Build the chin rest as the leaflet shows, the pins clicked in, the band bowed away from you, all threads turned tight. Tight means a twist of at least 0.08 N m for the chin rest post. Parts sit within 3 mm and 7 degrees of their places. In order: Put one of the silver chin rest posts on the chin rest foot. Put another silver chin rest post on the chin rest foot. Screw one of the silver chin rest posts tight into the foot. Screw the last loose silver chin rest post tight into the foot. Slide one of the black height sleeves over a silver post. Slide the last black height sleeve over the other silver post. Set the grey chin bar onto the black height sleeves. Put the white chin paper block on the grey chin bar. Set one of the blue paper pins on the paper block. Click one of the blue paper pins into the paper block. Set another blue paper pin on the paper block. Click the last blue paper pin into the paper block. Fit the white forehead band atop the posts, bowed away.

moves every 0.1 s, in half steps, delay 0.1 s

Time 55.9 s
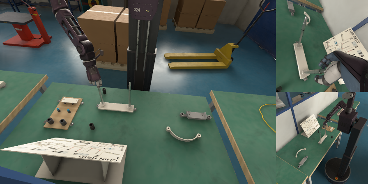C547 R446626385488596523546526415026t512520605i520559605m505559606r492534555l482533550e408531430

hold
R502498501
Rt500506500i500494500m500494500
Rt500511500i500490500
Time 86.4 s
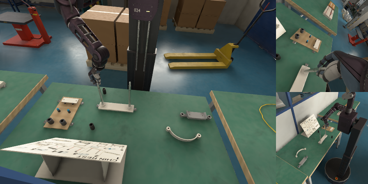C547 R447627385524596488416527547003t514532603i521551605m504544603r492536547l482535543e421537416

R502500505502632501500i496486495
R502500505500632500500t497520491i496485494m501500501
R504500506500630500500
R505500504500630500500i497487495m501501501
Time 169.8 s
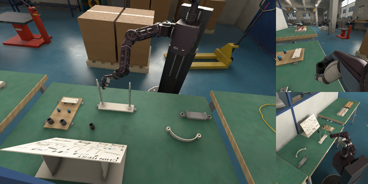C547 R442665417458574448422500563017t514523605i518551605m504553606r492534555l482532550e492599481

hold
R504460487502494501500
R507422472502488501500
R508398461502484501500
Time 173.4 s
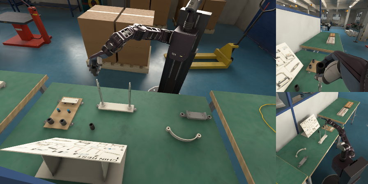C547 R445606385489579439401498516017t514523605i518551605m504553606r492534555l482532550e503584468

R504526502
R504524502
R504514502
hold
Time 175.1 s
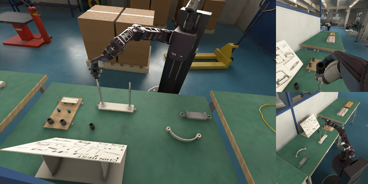C547 R446611385489579439401498516017t514523605i518551605m504553606r492534555l482532550e501586470

R502546501
R502558501
R502572501
R502590501
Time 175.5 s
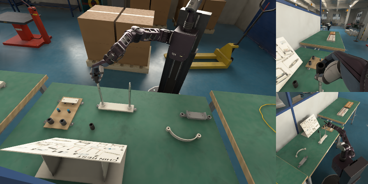C547 R445620385489579439401498516017t514523605i518551605m504553606r492534555l482532550e500589471

R504600502
R504606502
R504608502
R504610502
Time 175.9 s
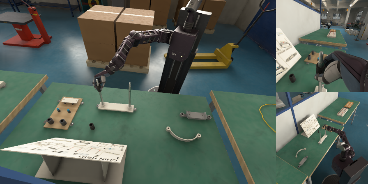C547 R445639385489579439401498516017t514523605i518551605m504553606r492534555l482532550e498598471

R502608501
R502600501
R504588502
R504568502
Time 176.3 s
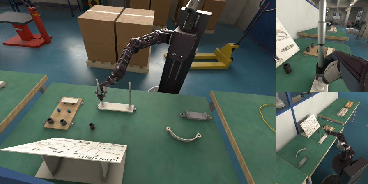C547 R445661385489579439401498516016t514523605i518551605m504553606r492534555l482532550e499610468

R504544502
R502522501
hold
hold
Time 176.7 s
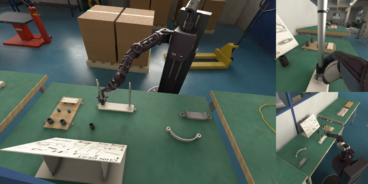C547 R445671385489579439401498516016t514523605i518551605m504553606r492534555l482532550e502617466

hold
hold
Rt498503500i500501500m499499500
Rt499501500i500501500m500499500
Rt500499500m500501500
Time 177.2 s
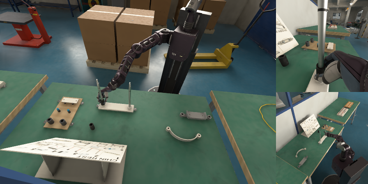C547 R445671385489579439401498516018t513522605i518552605m504554606r492534555l482532550e502617466

Rt501497500i500502500m500502500
Rt501496499i500505500m500504499
Rt500488499i500513500m501513499
Rt499491499i501512500m501511499
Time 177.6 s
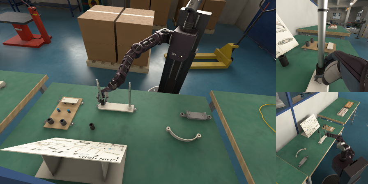C547 R445671385489579439401498516025t514519605i518556605m504557606r492534555l482532550e502617466

Rt499495500m501507500
Ri501503500
R505486509i501501500
R508468524
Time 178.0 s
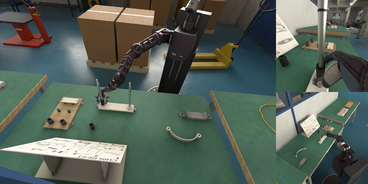C547 R445671385489579439401498516042t513512605i519566605m505567605r492534555l482532550e502617466

R508450539
R508438548498502499500e453438564
R501428554492504498500e459438571
R492416563487506498500
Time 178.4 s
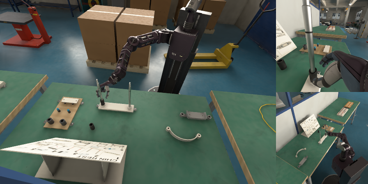C547 R446662392488578438401498517042t513512605i520567605m505567606r492534555l482532550e495608475

R476408566486510497500
R465404567487514498500
R458406564491518500500
R451408563497520501500
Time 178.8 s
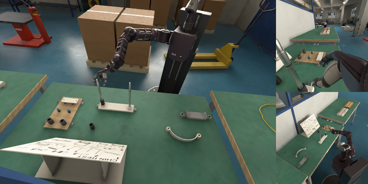C547 R441644405484572433403501524042t513512605i520567605m505567606r492534555l482532550e488598490

R450408562500520500500
R448410561502520501500
R450412562502520501500
R452414561502520501500e502466523
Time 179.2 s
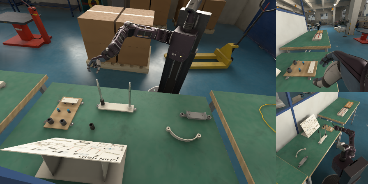C547 R430627417475572435407501537042t513512605i520567605m505567606r492534555l482532550e487591499

R461420557502518501500
R466426550502514501500
R478448536502510501500
R490474520
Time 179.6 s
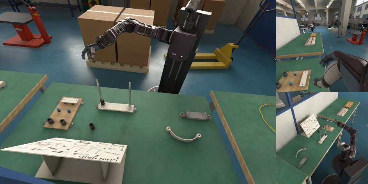C547 R422612428468573439412500547042t513512605i520567605m505567606r492534555l482532550e487585504

hold
hold
R503498499
B501499501
B505497511
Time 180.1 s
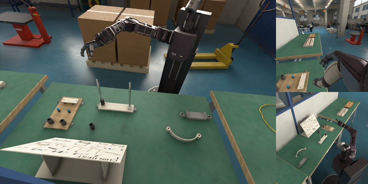C547 R421610429467573440412500548042t513512605i520567605m505567606r492534555l482532550e487584504

B513493527
B521488544
B528484557
B532482566
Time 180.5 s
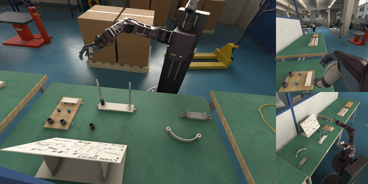C547 R423609414471573438409500542042t513512605i520567605m505567606r492534555l482532550e483584494

B534482569
B532483566
B528485558
B521488545
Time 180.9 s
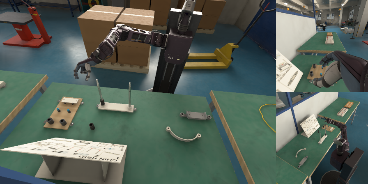C547 R431610371484573433403500524042t513512605i520567605m505567606r492534555l482532550e476584461

B514492530
B506497513
hold
hold
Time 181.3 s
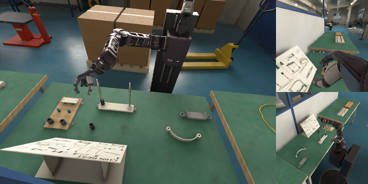C547 R439610351490573432401500514042t513512605i520567605m505567606r492534555l482532550e475584446

hold
hold
hold
hold
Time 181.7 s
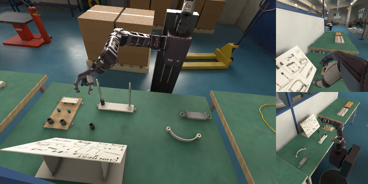C547 R439610352490573432401500514042t513512605i520567605m505567606r492534555l482532550e475584446

hold
R504544502499504502500
R504592497498506504500
R504626493499506502500
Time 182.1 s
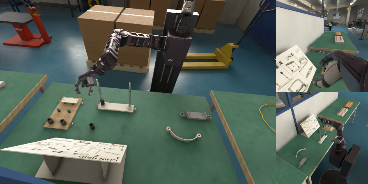C547 R439615352489573432401499516042t513512605i520567605m505567606r492534555l482532550e475585446

R505622489
R507622490
R505620494
R502622501501500498500
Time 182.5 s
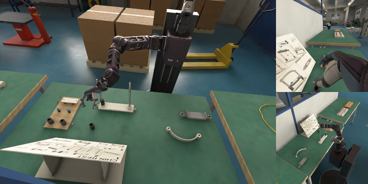C547 R440640350487572432402499518042t513512605i520567605m505567606r492534555l482532550e474595442

R499618506503498499500e508548479
R497608514503496499500
R497590519503496499500
R498554517
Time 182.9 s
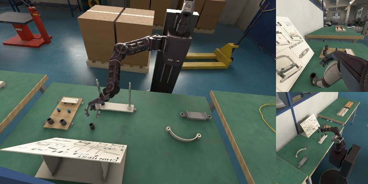C547 R439662351489573433401500516042t513512605i520567605m505567606r492534555l482532550e476605439

R500520509503500499500
hold
hold
hold
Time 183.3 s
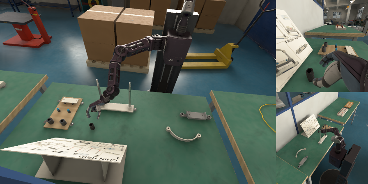C547 R439667353490574434401500516042t513512605i520567605m505567606r492534555l482532550e476608439

R499512488
R498524477
R497534470
R497532470
R497530474
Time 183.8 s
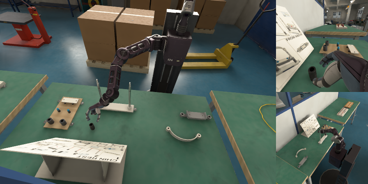C547 R438671349490575434401500516042t513512605i520567605m505567606r492534555l482532550e479611434

R498526477
R497522479
R498518481
hold
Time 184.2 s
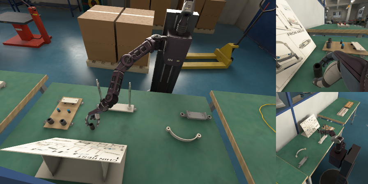C547 R437677344490575434401500516042t513512605i520567605m505567606r492534555l482532550e486619427

R503502499
hold
hold
R502498501
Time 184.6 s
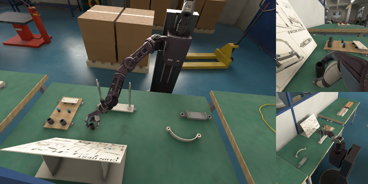C547 R437679342490575434401500516042t513512605i520567605m505567606r492534555l482532550e489621425

hold
hold
hold
Rt501514499i498492500m498491500
Rt501514500i498493501m498492501
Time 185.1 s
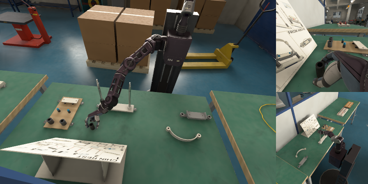C547 R437679342490575434401500516042t513512605i520567605m505567606r492534555l482532550e489622425

Rt501512500i499493501m499492501
Ri499492500m500492499
Ri500492499m500493499
Rt500503499m500490497
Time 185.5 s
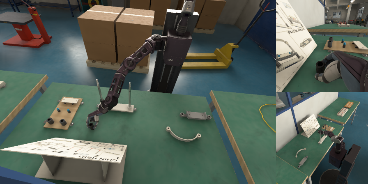C547 R437679342489575434401500516019t514524605i518556606m503557606r492534555l482532550e489622425

Rt500505499i500495499m500489497
Rt500508497i500494498m501489496
Rt499511496i499494498m501489495
Rt498513496i499494498
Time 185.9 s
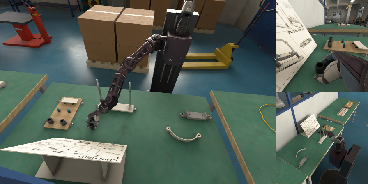C547 R437679342489575434401500516017t515522605i518552605m503552606r492534555l482532550e489622425

Rt498518495i499496499
hold
hold
R502486501
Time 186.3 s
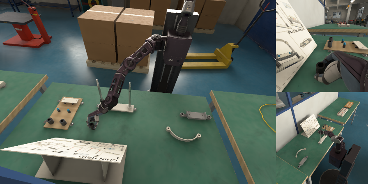C547 R437679342489575434401500516016t514523605i517552605m503552605r492534555l482532550e489622425

R503472504
R503456504
R501448503
R502444501
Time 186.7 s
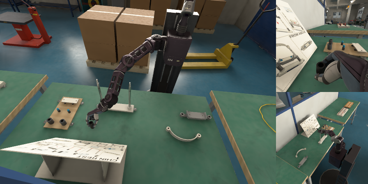C547 R437673342489574434401500516016t514523605i517552605m503552605r492534555l482532550e487618427

R502446501
R504464502
hold
hold
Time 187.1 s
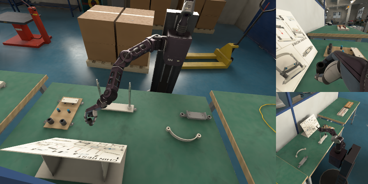C547 R437665342489575434401500516016t514523605i517552605m503552605r492534555l482532550e484611429

R502498501
hold
R511478501502496501500
R530446499507486499500
R546418496510480498500
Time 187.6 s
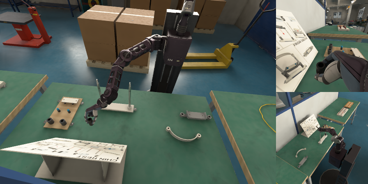C547 R438663342490575435401500514016t514523605i517552605m503552605r492534555l482532550e483611429

R556410494510480498500
R559412489509484500500
R562414486508486502500e506444501
R563416484507490504500
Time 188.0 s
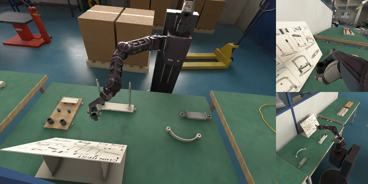C547 R449647340499579439400500502016t514523605i517552605m503552605r492534555l482532550e480600433

R565418485505492504500
R565418485504496506500
R566420483504498506500
R566420483503500508500
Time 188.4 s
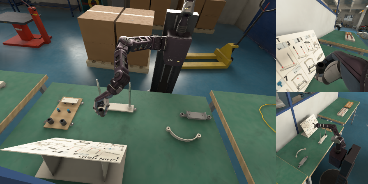C547 R461631337499581442400496497016t514523605i517552605m503552605r492534555l482532550e483590432

R566420483503502508500
R561424485502502510500
R555430487502504510500
R542448492
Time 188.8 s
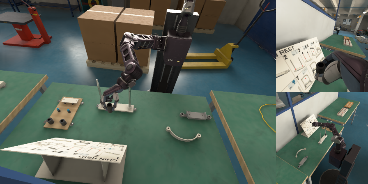C547 R473616334493582443400491498016t514523605i517552605m503553605r492534555l482532550e490582427

R523472498500502504500
hold
hold
R502498501
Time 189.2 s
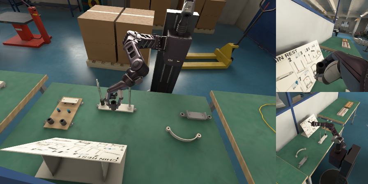C547 R476611333490582444401488499016t514523605i517552605m503552605r492534555l482532550e494579425

B499501499
B495506492
B488517479
B479529463
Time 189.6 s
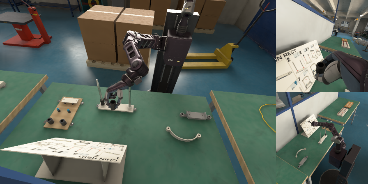C547 R475612335490582444401488501016t514523605i517552605m503552605r492534555l482532550e495579427

B471540450
B467546442
B465550437
B465550437
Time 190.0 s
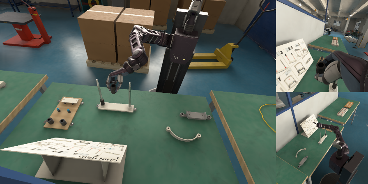C547 R473611362481582446402488516016t514523605i517552605m503552605r492534555l482532550e504579447

B468546442
B473539451
B479529463
B487517478
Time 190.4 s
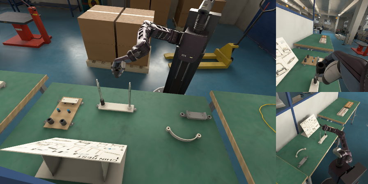C547 R474610391473582449406488531016t514523605i517552605m503553605r492534555l482532550e519579470

hold
hold
hold
hold
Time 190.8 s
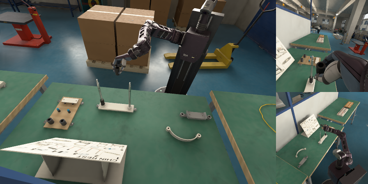C547 R474611395472582450406488533016t514523605i517552605m503553605r492534555l482532550e523579476

hold
hold
hold
hold
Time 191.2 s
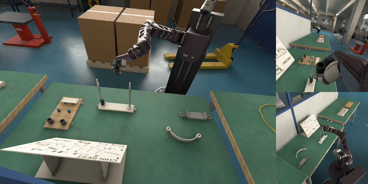C547 R474611395472582450406488533016t514523605i517552605m503553605r492534555l482532550e523579475

R528488480495490497500
R554478462490480493500
R574472449488476492500
R573476451490478493500
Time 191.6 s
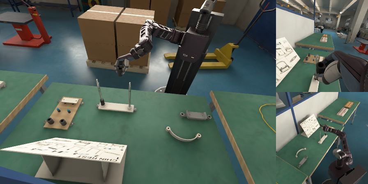C547 R481609390478581445404492526016t514523605i517552605m503553605r492534555l482532550e523579475

R566488456492482494500
R553500464495488497500
R533516478
R516526490
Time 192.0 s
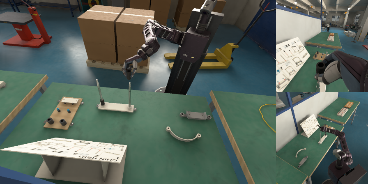C547 R492607381487579440401496516016t514523605i517552605m503553605r492534555l482532550e525578472

R504520500
hold
hold
hold
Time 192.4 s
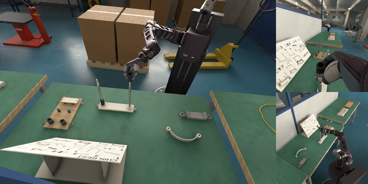C547 R493611381487578439401496516016t514523605i517552605m503553605r492534555l482532550e525579472

R504512500
R503524499
R503538499
R502544501
R504558502
